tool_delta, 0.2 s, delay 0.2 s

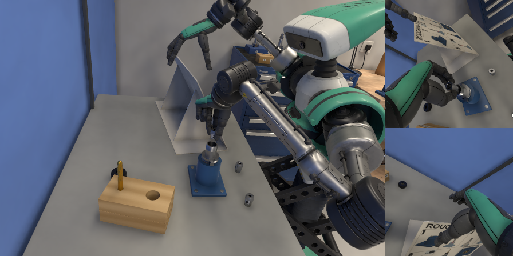R 19 241 806, 0 100 0, -100 0 9, 96, tips 15 -12 123, 21 106 124, 4 106 125, -13 107 122, -28 104 102. L 100 368 629, 1 100 0, 25 0 -97, 14, tips 17 -30 124, 24 -61 125, 7 -58 125, -10 -43 55, -22 -42 50. Base. Camera 1392, 6 50 87, 99 -11 0

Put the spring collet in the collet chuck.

R500500500 L499500507500500500486t500483494i498509497m499507497r500500500l500500500
